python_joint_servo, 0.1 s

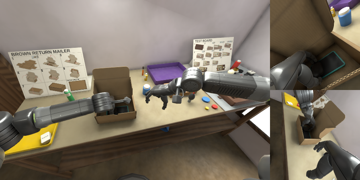R joints 109 70 -110 124 84 -46 11, 422 -214 116, 0 0 -100, 71 70 0, 74, tips 15 2 124, 24 91 126, 6 91 125, -10 40 66, -22 39 59. L joints 79 24 -90 105 38 -81 82, 499 19 29, 0 0 -100, -100 5 0, 54, tips 15 -12 124, 24 -81 125, 7 -82 125, -10 -41 63, -22 -40 56. Torso joints 249. Base. Camera 115 -21 541, 70 -18 -69, -23 -97 2
right.servo_j([1.911, 1.219, -1.915, 2.158, 1.471, -0.803, 0.200])
right.gripper.move(0.074)
right.move_thumb(0.015, 0.002, 0.124)
right.move_index(0.024, 0.091, 0.126)
right.move_middle(0.006, 0.091, 0.125)
right.move_ring(-0.010, 0.040, 0.066)
right.move_little(-0.022, 0.039, 0.059)
left.servo_j([1.382, 0.414, -1.571, 1.829, 0.667, -1.415, 1.431])
left.gripper.move(0.054)
left.move_thumb(0.015, -0.012, 0.124)
left.move_index(0.024, -0.081, 0.125)
left.move_middle(0.007, -0.082, 0.125)
left.move_ring(-0.010, -0.041, 0.063)
left.move_little(-0.022, -0.040, 0.056)
torso.move(0.249)
base.move(0.000, 0.000, 0.000)

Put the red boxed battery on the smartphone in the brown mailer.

right.move_little(-0.021, 0.039, 0.059)
left.servo_j([1.451, 0.419, -1.519, 1.868, 0.751, -1.480, 1.409])
left.gripper.move(0.055)
left.move_index(0.024, -0.082, 0.125)
left.move_ring(-0.010, -0.041, 0.064)
left.move_little(-0.022, -0.041, 0.057)
